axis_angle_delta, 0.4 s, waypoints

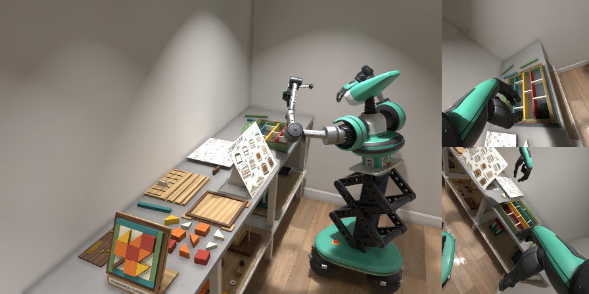R 365 -178 307, -1 0 -100, 61 79 -1, 96, tips 15 -12 123, 21 106 124, 4 106 125, -13 107 122, -28 104 102. L 504 223 311, 8 6 -100, -79 62 -3, 18, tips 15 -30 125, 24 -63 126, 6 -64 125, -10 -40 66, -21 -39 60. Base. Camera -1018 1884 1089, 73 -53 -43, -59 -80 0

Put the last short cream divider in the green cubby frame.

right position: 0.0 0.0 0.0; thumb: 0.0 0.0 0.0; index: 0.0 0.0 0.0; middle: 0.0 0.0 0.0; ring: 0.0 0.0 0.0; little: 0.0 0.0 0.0
left position: -5.6 1.6 3.7; rotation: -0.48 0.71 0.51 6.2; gripper: 1.8; thumb: 0.0 0.0 0.0; middle: 0.0 0.0 0.0; ring: 0.0 0.0 -0.1; little: 0.0 -0.1 -0.1
base: 0.0 0.0 0.0
